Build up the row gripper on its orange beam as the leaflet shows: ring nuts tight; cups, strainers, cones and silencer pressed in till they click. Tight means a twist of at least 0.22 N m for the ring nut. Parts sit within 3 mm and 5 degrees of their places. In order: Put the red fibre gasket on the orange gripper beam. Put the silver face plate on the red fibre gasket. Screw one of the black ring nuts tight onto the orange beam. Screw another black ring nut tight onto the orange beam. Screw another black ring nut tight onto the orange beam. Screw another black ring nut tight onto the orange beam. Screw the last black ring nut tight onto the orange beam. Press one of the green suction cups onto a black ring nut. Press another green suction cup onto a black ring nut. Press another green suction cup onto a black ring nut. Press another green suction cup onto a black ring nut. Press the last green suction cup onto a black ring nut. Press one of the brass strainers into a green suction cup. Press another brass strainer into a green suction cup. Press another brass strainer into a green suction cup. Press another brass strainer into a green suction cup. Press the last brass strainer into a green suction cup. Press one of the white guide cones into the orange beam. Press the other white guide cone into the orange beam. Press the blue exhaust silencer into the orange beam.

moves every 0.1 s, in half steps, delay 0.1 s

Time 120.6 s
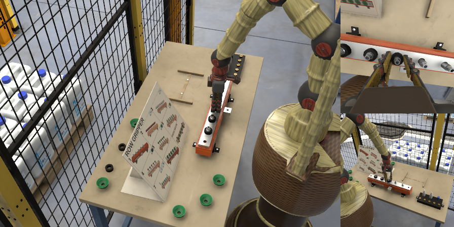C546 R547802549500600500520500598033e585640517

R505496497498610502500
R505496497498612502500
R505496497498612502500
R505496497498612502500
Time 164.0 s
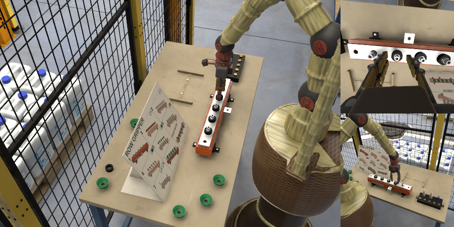C546 R552795567500600500481500402052e591639523

R419464519500478500500
R402490523498474500500
R397502526500472500500
R400510524500472502500
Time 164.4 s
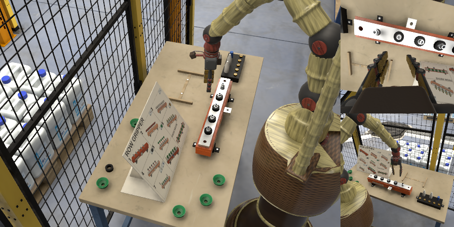C546 R536787570501600500496500400055e586639522

R402508523500472502500
R402510521500472502500
R400512524502472502500
R389514525502468502500
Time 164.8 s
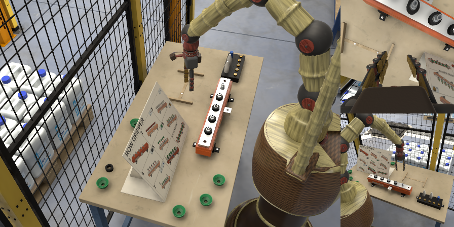C546 R515790575501600500516500401055e573647527

R381514528500466502500
R374514523500464502500
R372516516500462502500
R377518499501460504500
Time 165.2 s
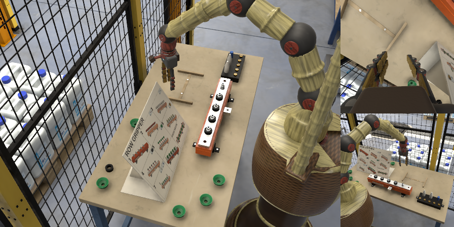C546 R489794581501600500539499408055e558660532

R383518482501460504500
R395518455501458504500
R407518432502458502500
R424518407502460502500
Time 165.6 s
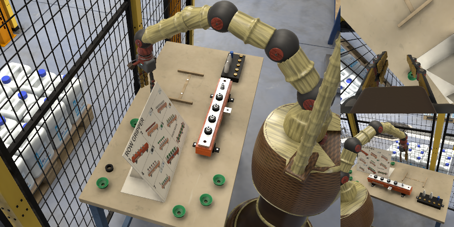C546 R464798577501600500565499424055e543675531

R436516392500460502500
R448516380500462502500
R455516375500464502500
R460518371500464502500
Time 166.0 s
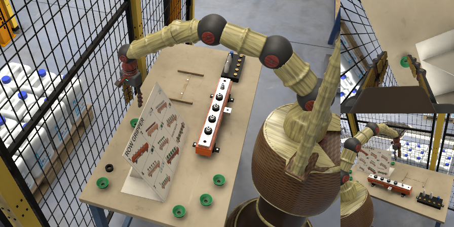C546 R449803556501600500584499445055e535680521

R462516371498464502500
R462514371498464502500
R460514371498464502500
R460516371500464502500
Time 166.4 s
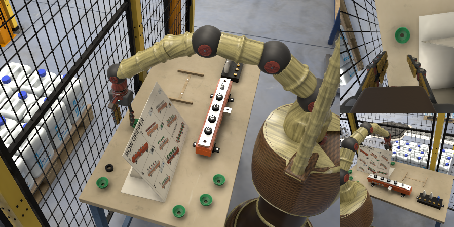C546 R440807529501600500595500469055e529683507

R461516373500464500500
R465514378500466500500
R465512388498470502500
R473510405498474502500
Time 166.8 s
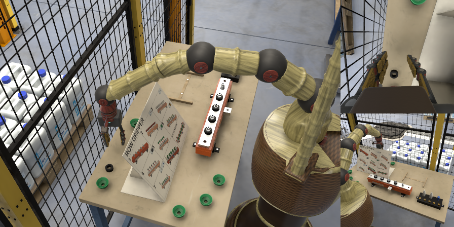C546 R432811505501600501600499492055e524690493

R478506426498478502500
R485502449498486502500
R492500469498492502500
R500498484
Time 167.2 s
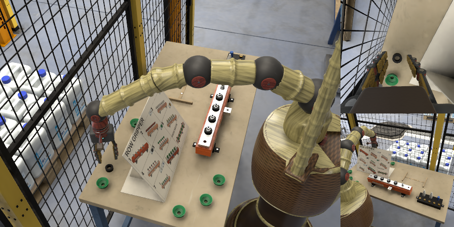C546 R425813485500600500599499511055e521696484

R501494494500498502500
hold
R504496501
hold
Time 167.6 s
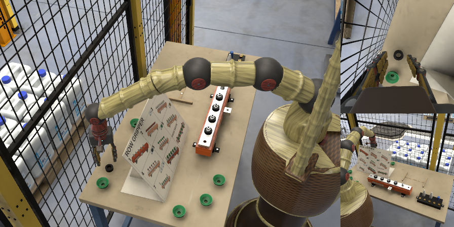C546 R425814483500600500599500513055e520696483

hold
hold
R506494503
hold
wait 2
